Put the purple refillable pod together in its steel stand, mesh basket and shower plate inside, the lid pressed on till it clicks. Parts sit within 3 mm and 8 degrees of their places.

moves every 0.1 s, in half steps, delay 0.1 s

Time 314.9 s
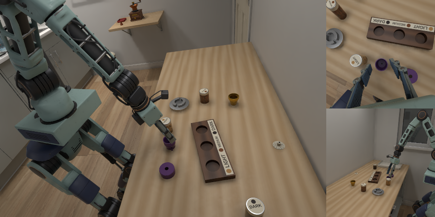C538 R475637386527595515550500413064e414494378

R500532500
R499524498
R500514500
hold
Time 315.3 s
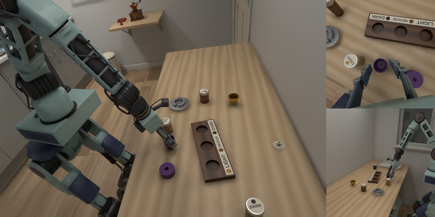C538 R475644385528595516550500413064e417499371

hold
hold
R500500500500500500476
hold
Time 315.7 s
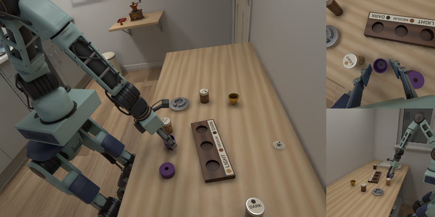C538 R475645386528595516550500413064e417500371

hold
hold
hold
hold
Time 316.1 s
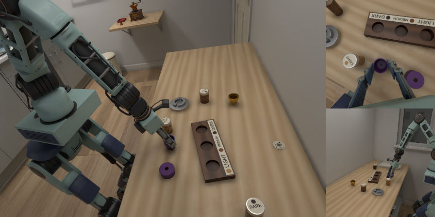C538 R475645386528595516550500413047e417500370

R500488500500500500492
R500466500
R500440504500502500500
R501420513
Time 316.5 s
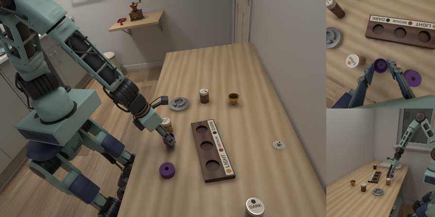C538 R475640386529594516550500413047e415497373

R507420532500508500500
R513438560500516500500
R517466584500520500500
R519486594500524500500
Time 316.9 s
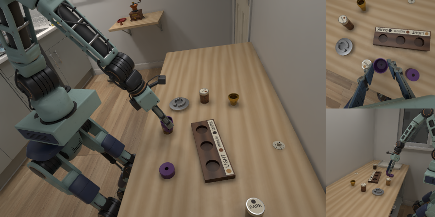C538 R476626393530594514544500410047e406488388

R519498596500524500500
R521500600500524500500
R523500603501526502500e513506581
R522500606502526499500e511508580
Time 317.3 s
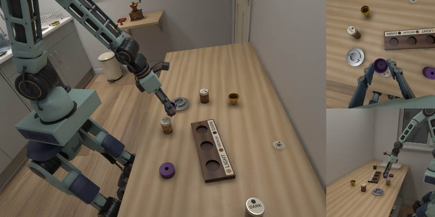C538 R482624416532594507524499403047e408486406

R519502605502526499500e507512586
R519502605502526499500e503516592
R518508599500526500500e502524595
R517522591500524500500
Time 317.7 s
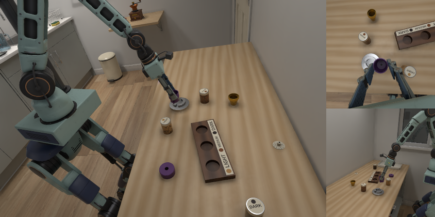C538 R486624438533594501505500400047e410489425

R512536573502518499500
R507542541502510499500
R502538514
R500524504
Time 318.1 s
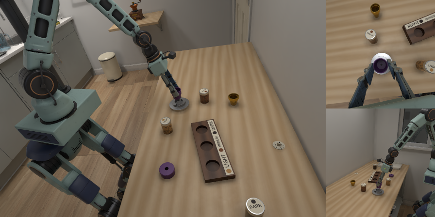C538 R489632451533594497493499400047e412496442

R498512501
R500504500
hold
hold
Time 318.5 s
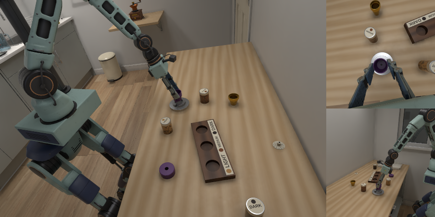C538 R489634451533594498493500400047e415498443

hold
R504512498
R509524496
R507528497
R504524498
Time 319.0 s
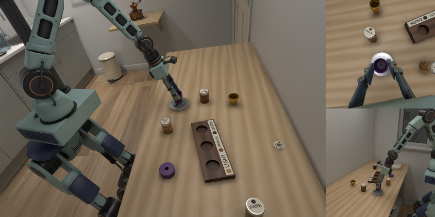C538 R490637451533594498493500400047e417499443

R502522499
R502518499
R502512499
hold
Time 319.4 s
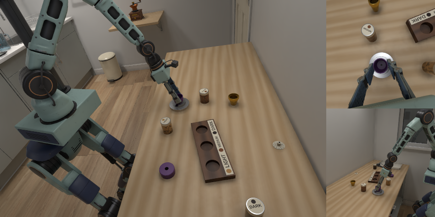C538 R490641450533594498494500400047e419502444

hold
R504512498500500500515
hold
hold
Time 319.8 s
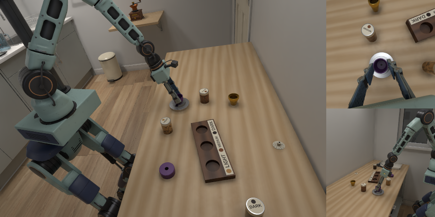C538 R490641451533594498493500400046e419502445

hold
hold
hold
R500486500
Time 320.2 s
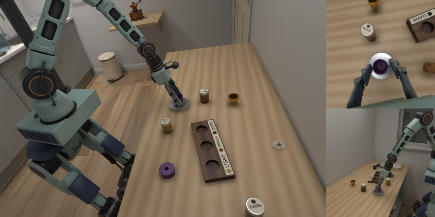C538 R491642450533594498493500400062e420503445

R500464500
R512446497
R534436492
R562444487500498500500
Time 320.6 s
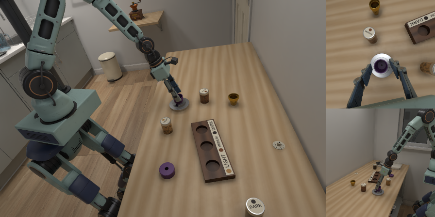C538 R491635450533594498494500400062e417499443

R585468481
R598490480500498500500
R602498480500498500500
R600500479500496500500
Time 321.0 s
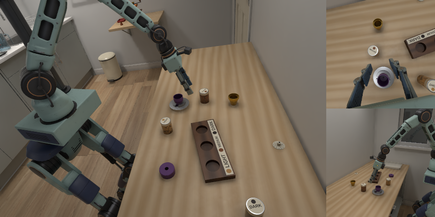C538 R508627446533594498495500400062e423501437

R602500478
R602500478502498499500
R602500478502498499500
R597504478501496497500
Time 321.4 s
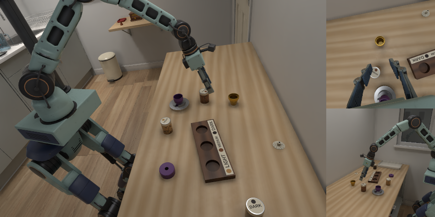C538 R530627442532595499497499400062e437511432

R593512479
R575522483
R546532491
R521530498501498497500
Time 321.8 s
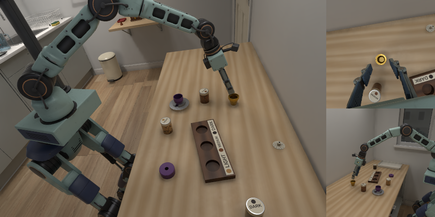C538 R548629437532595499499499400062e449526428

R507520501
hold
R500502500
hold
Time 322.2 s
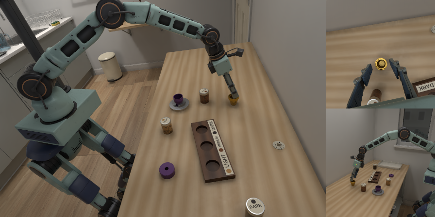C538 R552635437532595500500500400062e451531427

hold
hold
R504516500
R508530499
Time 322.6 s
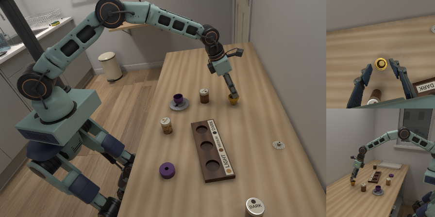C538 R552635437533594500500500400062e451531427

R506536499
R503528501
R500516500
hold
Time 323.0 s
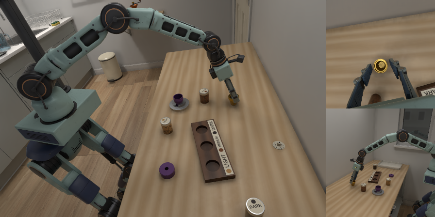C538 R554641437533595500500500400062e453535427

hold
hold
R500500500500500500481
hold
hold
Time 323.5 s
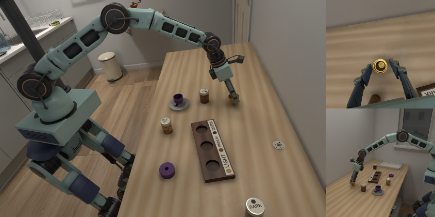C538 R554642437533594500500500400059e453536427

hold
R500496500
R500478500
R500456500500500500495
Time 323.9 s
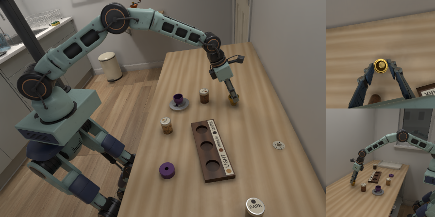C538 R554642437533594500500500400047e453535427

R498430501
R490416502
R466420508
R441438514
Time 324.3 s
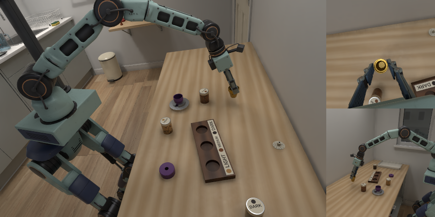C538 R553628437533594500500500400047e450527427

R419462519
R407486521
R405498521499500503500
R405500521
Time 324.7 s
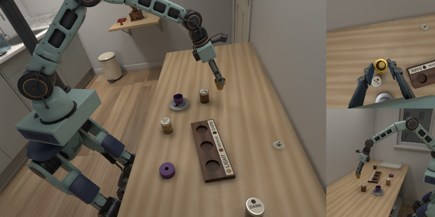C538 R536619440534594500500500400047e437510429

R403500522e440454522
R402502520
R403502522
R405500521
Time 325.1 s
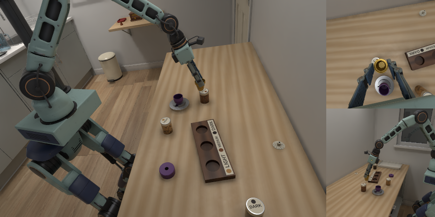C538 R518619445533594500499500400047e424500432

R407502521
R414508517
R438516513
R462522508
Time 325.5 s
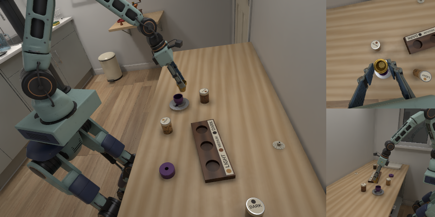C538 R497619449533594500499500400047e411492434

R485520504
R494514502
R500506500
hold
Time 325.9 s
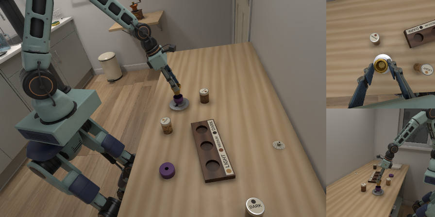C538 R490624451533595500499500400047e410493436

hold
hold
R500520500
R501540497
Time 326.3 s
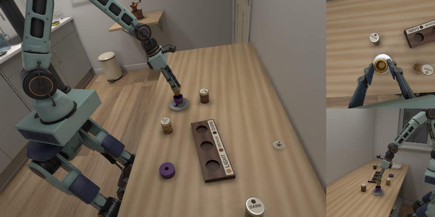C538 R490624451533595500499500400047e410493436

R501550497
R499548498
R499538498
R500526500
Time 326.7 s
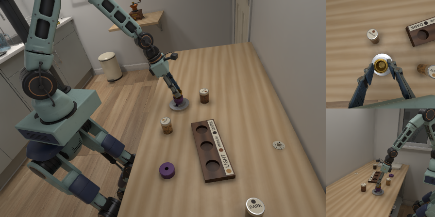C538 R490632450533595500499500400047e416497439

R498512501
hold
hold
R500504500498500501511
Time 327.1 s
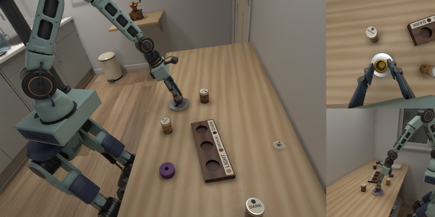C538 R490637450533594500499500400047e418499440

hold
hold
hold
R502494499
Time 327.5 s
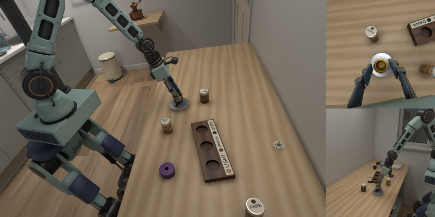C538 R490637450533595499499499400058e418499441

R507476495
R516456487501500497500
R537454465500502496500
R560466442499502494500
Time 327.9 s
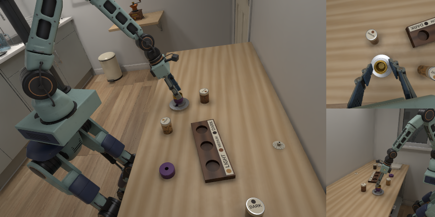C538 R491634450533594499499500400058e416497438

R575482426499502494500
R580494422501502491500
R579500425501502491500
R579500425501502491500
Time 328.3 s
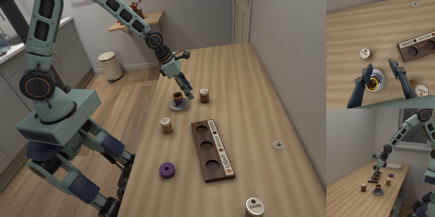C538 R507627434538592499498500400058e422497429

R578498423501502491500
R578498423501502491500
R578500423501502491500
R580500422500504489500
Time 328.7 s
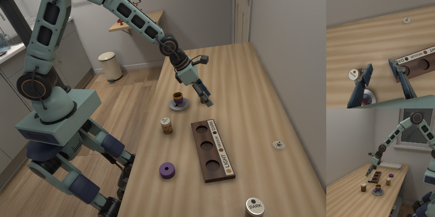C538 R522627420543590499496500400058e432502417

R578498423498504490500
R579498425499502492500
R579498425501502491500
R578500423500502489500
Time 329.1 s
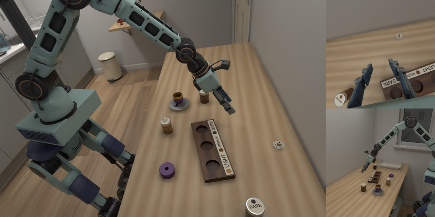C538 R539627403548588497495499400058e440510406

R578498423500502489500
R578498423500502489500
R580500422501504491500
R577506426499504492500
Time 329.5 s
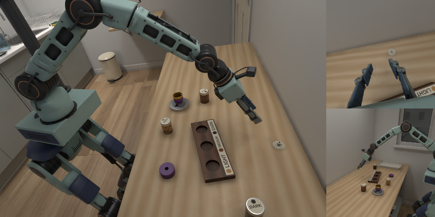C538 R556627386553585496493500400058e447521395

R566528435499502492500
R553550447499502492500
R532560469
R513556490500500496500
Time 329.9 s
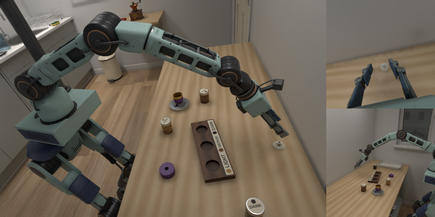C538 R571631371557582495491500400058e454538387

R503538501
R501520502
hold
hold
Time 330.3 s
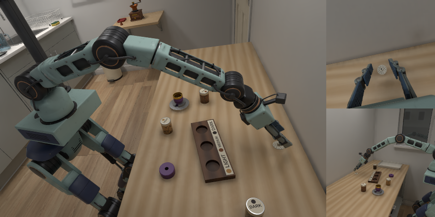C538 R574641368559581495491500400058e456545385

hold
R500518504500500500469
R499534507
R498538505
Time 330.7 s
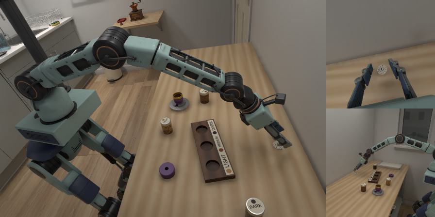C538 R574642368559581495491500400058e456546385

R499528503
R498516501
R500504500
hold
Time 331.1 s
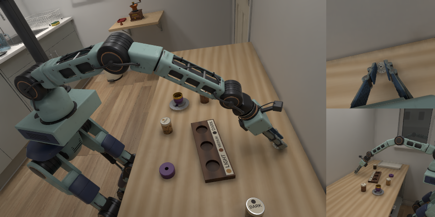C538 R574649369559581495491500400027e457550386

hold
R500500500500500500481
hold
hold
hold
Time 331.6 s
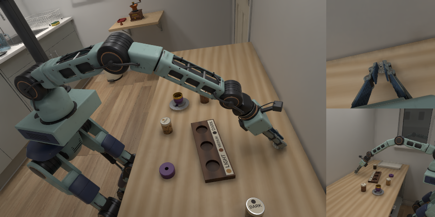C538 R574649369559581495491500400019e457550385

hold
hold
R500496500500500500496
R500476500500500500504
R500452500
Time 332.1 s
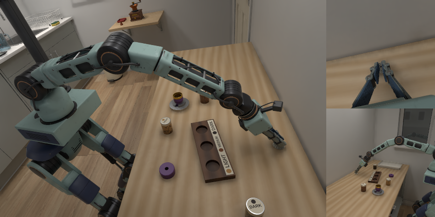C538 R574649369559581495491500400011e457550385

R499424503
R492408508
R476410525
R456430545
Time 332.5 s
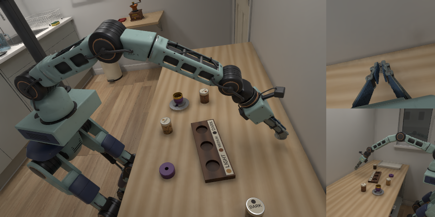C538 R573634370559580495491500400011e454539386

R439462561
R428486570
R423500574
R423502574
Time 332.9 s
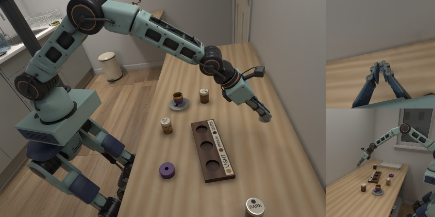C538 R561624382560580495491500400011e446520394

R423502574499500503500
R423502574
R423500574
R425502574
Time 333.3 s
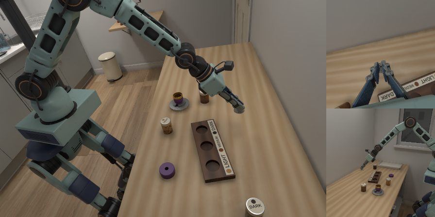C538 R544624398560580494491500400011e438508407

R425502574
R423502574
R422500573
R424502572
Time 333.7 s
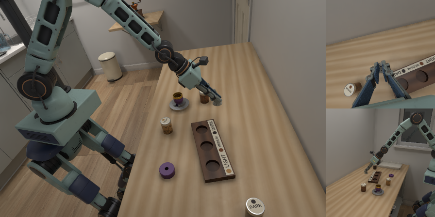C538 R527624414560580495491500400011e429501422

R425502574499500503500
R423502574
R423500574
R425502574
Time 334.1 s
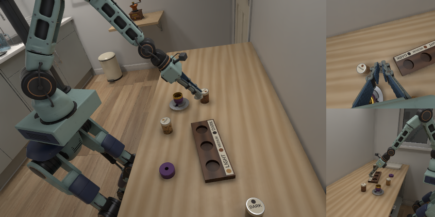C538 R511624430559581494491500400011e417497437

R424504572
R429508568
R445516554
R465522535
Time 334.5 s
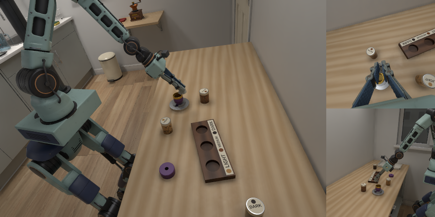C538 R494625446559581494491500400011e403497451

R485522515
R496514506
R499508503
hold
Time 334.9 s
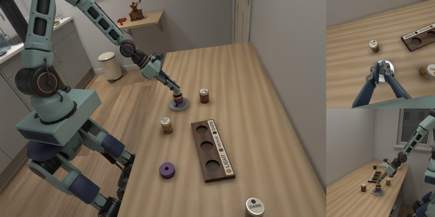C538 R490629450559581494491500400011e400499457

hold
hold
R500512500
R501522502
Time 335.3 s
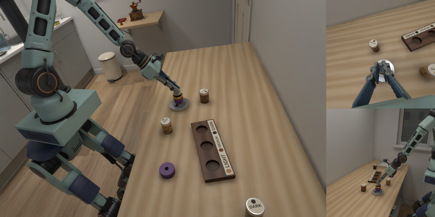C538 R490629451559581494491500400011e400499457

R501522502
R500516500
R500510500
hold
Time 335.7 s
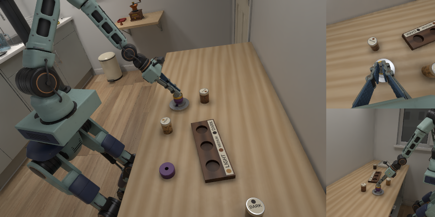C538 R490633451559581494491500400011e404502458

hold
R500502500500500500510
R500500500500500500504
hold
R500496500
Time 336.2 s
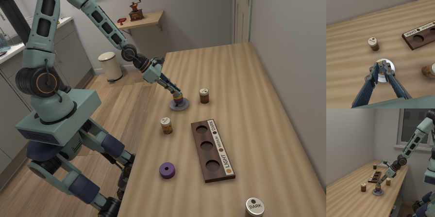C538 R490633451559580494491500400015e404502458

R500490500
R500484500
R500482500
R500484500
